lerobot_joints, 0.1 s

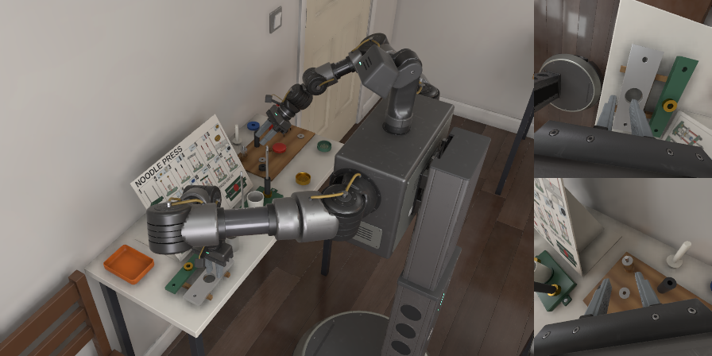R joints 86 53 -113 95 -19 2 -99, 621 -267 109, 45 54 -71, 77 -64 -1, 42. L joints 96 45 -123 121 -63 -10 75, 417 310 71, 0 0 -100, 100 4 0, 24. Torso joints 744. Base. Camera -260 1092 1322, 40 -64 -66, -85 -53 -1
{"right_j1.pos": 85.6, "right_j2.pos": 52.5, "right_j3.pos": -113.3, "right_j4.pos": 95.2, "right_j5.pos": -19.1, "right_j6.pos": 2.3, "right_j7.pos": -98.8, "right_grip.pos": 38, "left_j1.pos": 96.3, "left_j2.pos": 44.9, "left_j3.pos": -122.7, "left_j4.pos": 121.3, "left_j5.pos": -63.1, "left_j6.pos": -10.3, "left_j7.pos": 74.7, "left_grip.pos": 22, "t1.pos": 743.9, "forward.pos": 0.0, "left.pos": 0.0, "turn_left.pos": 0.0}

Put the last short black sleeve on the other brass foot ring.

{"right_j1.pos": 85.5, "right_j2.pos": 50.8, "right_j3.pos": -113.4, "right_j4.pos": 84.7, "right_j5.pos": -19.0, "right_j6.pos": 8.6, "right_j7.pos": -99.3, "right_grip.pos": 38, "left_j1.pos": 96.0, "left_j2.pos": 44.8, "left_j3.pos": -122.8, "left_j4.pos": 121.0, "left_j5.pos": -62.9, "left_j6.pos": -10.5, "left_j7.pos": 74.4, "left_grip.pos": 22, "t1.pos": 746.1, "forward.pos": 0.0, "left.pos": 0.0, "turn_left.pos": 0.0}
